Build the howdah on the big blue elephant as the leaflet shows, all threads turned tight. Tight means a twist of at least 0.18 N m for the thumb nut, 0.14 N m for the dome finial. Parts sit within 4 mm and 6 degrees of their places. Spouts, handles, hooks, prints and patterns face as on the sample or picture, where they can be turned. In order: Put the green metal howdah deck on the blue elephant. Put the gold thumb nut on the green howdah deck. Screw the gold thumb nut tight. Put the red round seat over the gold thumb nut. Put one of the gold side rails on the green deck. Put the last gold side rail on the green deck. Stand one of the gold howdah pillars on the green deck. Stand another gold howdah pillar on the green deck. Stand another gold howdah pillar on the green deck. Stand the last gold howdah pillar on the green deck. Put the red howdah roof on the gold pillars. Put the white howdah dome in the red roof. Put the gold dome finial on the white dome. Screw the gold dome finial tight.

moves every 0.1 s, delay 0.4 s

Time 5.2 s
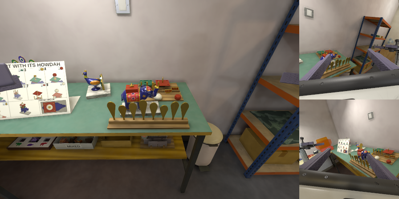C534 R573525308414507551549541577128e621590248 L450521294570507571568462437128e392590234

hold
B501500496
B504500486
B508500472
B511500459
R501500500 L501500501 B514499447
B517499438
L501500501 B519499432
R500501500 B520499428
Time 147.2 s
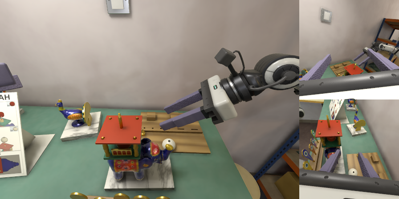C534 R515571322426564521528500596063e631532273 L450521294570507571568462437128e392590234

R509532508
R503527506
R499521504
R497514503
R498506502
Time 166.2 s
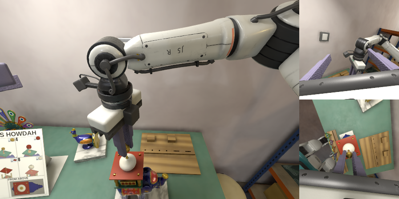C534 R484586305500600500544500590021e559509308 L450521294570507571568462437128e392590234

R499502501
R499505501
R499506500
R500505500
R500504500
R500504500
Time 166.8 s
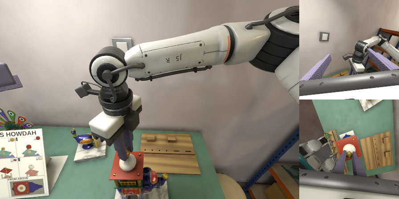C534 R484588305500600500544500590021e558511309 L450521294570507571568462437128e392590234

R500504500
R500504500
hold
hold
R500501500500511500500 L492498508500500500482
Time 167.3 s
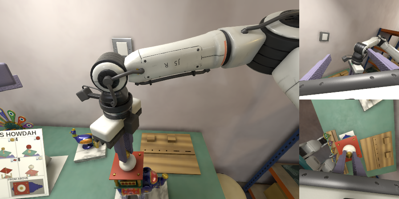C534 R484591305500600500544500590021e558512310 L450521294570507571568462437128e392590234

R500501500500524500500 L485498517
R500501500500537500500e499489495 L481505524
R500501500500547500500 L482516526500501501500
R500501500500552500500 L489528521500505503500
R500501501500553500500 L497536514500509505500
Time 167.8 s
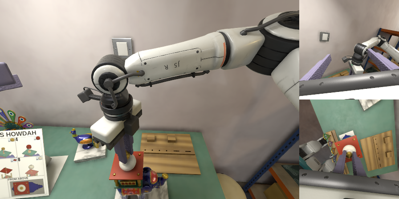C534 R484592305500600500554500584021e558511309 L448520296570507571568462437128e392589235

R500501500500552500500 L501538509501510507500
R500501500500552500500 L503536506501511508500e510509498
R500501500500553500500 L504535505501511507500e509507501
R500501500500553500500 L505535504501512507500
R500501500500553500500e494484489 L505535503502512507500
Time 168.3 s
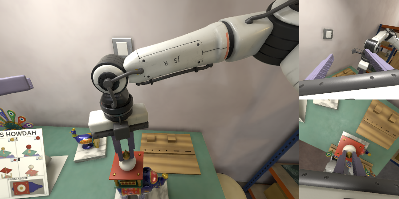C534 R484591305500600500599500510021e557504306 L442533307576511564563466430110e397595233

R500501500500549500500 L505535503502511507500
R500501500500531500500 L505536503502512507500
L506536503503512507500
L506535502503512507500
L507535501503512507500
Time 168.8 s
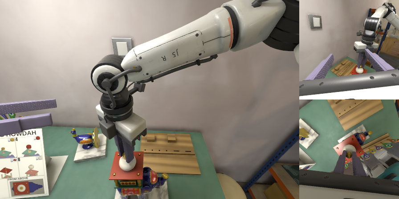C534 R484592305500600500563500423021e554496301 L445552309586519546550476417110e401598233

L507534501503512507500e495495501
L508535501504512507500e494495501
L509534499504512506500e493494502
L512533498504512506500e496495503
L515531496505512506500e499496504
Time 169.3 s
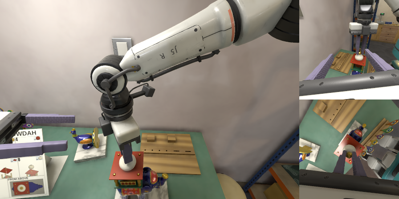C534 R484592305500600500548500412021e554496300 L448572310592528527531487406110e401598234

L520528492505512506500e498497503
L525522489503510504500e501501500
L528517489502506503500
L528513492501503501500
L523510495
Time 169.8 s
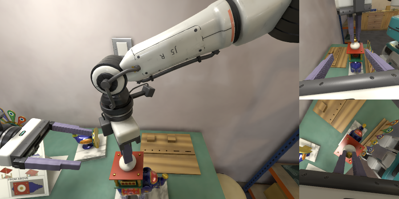C534 R484592305500600500549500413021e554496300 L455590309592537508509497400110e399596236

L517508498500500500500
L512506500
L507503501
hold
L500500500
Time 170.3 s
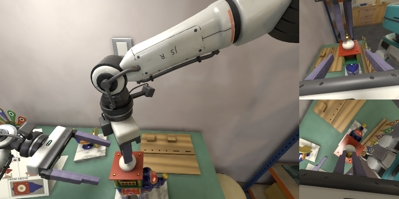C534 R484592305500600500549500413021e554496300 L469598305591540501501500400110e403599235

hold
R500500500500500500512 L501501500
L507504500
L515507500
R500499500 L520509500
R499498500500498500500 L521509500
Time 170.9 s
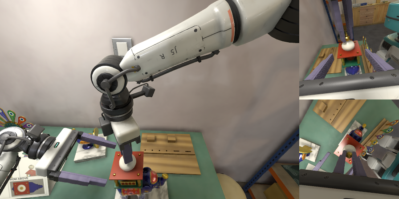C534 R484592305500600500549500413021e554496300 L471599305591541501501500400110e404600235

R499499500500489500500 L517508500
R500500500500477500500 L513506500
R500500501500463500500 L507503501
R500500500500452500500
R500500500500447500500
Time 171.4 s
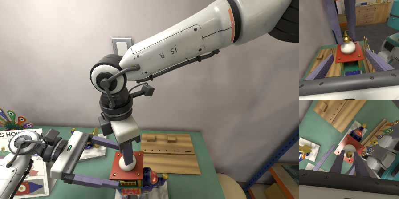C534 R484591305500600500554500416033e554496301 L481603305591541501501500400110e408602235

R500500500500446500500
R500500501500447500500
R500500500500447500500
R500500500500446500500e503510505
R501500500500446500500
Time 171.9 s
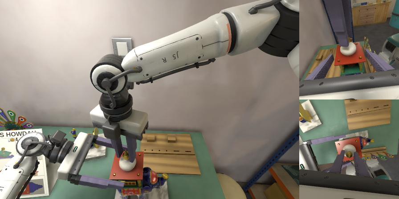C534 R484591305500600500599500487033e557503305 L483604305591541501501500400110e409603235

R500500500500447500500
R500501500500447500500
R500501500500446500500
R500500500500446500500
R500500500500446500500e501509503
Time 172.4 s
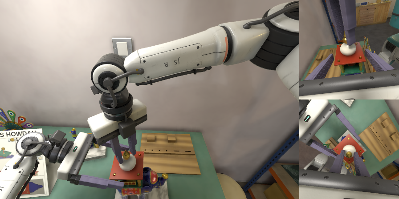C534 R484591305500600500564500577033e558510309 L483604305591541501501500400110e409603235

R500500500500446500500
R500500500500447500500
R500500500499447500500
R500500500500446500500
R500500500500446500500e500506502
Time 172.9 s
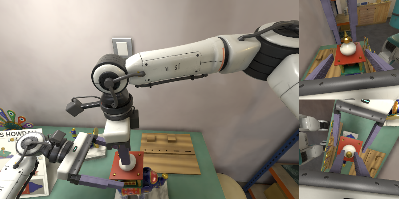C534 R484591305500600500469500595033e559516311 L483604305591541501501500400110e409603235

R500500500500446500500
R500500500500447500500
R500501500500447500500
R500500500500446500500
R500500500500446500500e499504501
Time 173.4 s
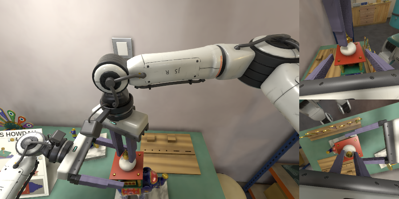C534 R484591305500600500403500524033e559521313 L483604305591541501501500400110e409603235

R500500500500446500500
R500500500500446500500
R500500500500450500500
R500500500501469500500
R500500500501489500500
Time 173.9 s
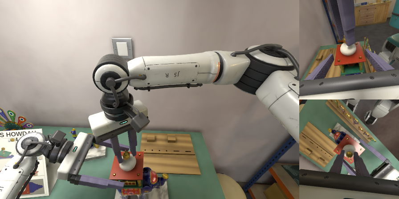C534 R484591305500600500428500431033e559525314 L483604305591541501501500400110e409603235

hold
hold
R500500500500500500467 L500500500500500500460
L500500500500500500460
L500500500500500500460
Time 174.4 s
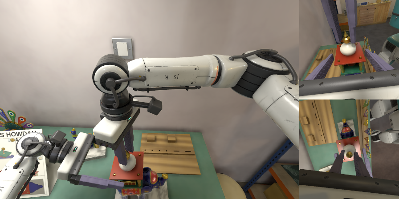C534 R484591305500600500468500405033e559527314 L483604305591541501501500400110e409603235

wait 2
L500500500500500500460
L500500500500500500490
L500500500500500500490
R500500500500502500500 L500500500500500500490
R500500500500512500500
R500500500500524500500
R500500500500537500500
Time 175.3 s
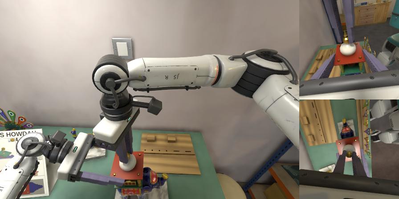C534 R484591305500600500468500405021e559527314 L483604305591541501501500400092e409603235

R500500500500548500500e500491498
R500500500500553500500
R500500500500554500500
R500501500500554500500
R500501500500553500500
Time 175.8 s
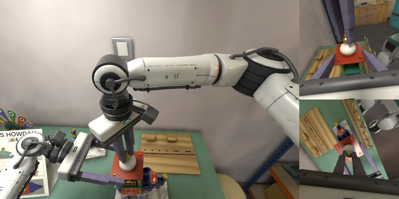C534 R484591305500600500424500435021e559525314 L483604305591541501501500400092e409603235

R500501500500553500500e500491498
R500502500500554500500 L500500500
R500502500500554500500
R500502500500554500500
R500503501500554500500e500491497
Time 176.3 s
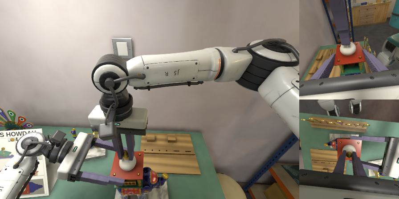C534 R484591305500600500404500529021e559521313 L483604305591541501501500400092e409603235

R500503500500554500500
R500504500500554500500
R500504500500554500500
R500504500500554500500e498490496
R500504500500554500500e498488495
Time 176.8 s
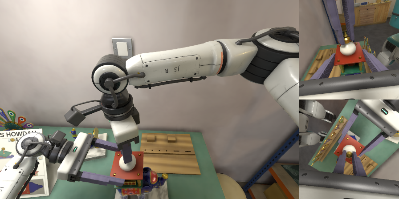C534 R484591305500600500474500597021e559516311 L483604305591541501501500400092e409603235

R500504500500554500500
R500504500500554500500
R500504500500553500500
R500504500500553500500
R500504500500554500500e496486493
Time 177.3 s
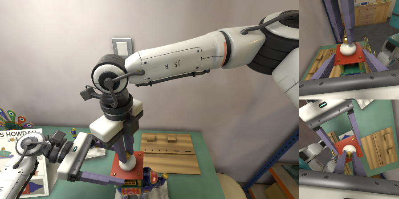C534 R484591305500600500569500573021e558510309 L483604305591541501501500400092e409603235

R500504500500554500500
R500504500500554500500
R500504500500554500500
R500504500500554500500
R500504500500550500500
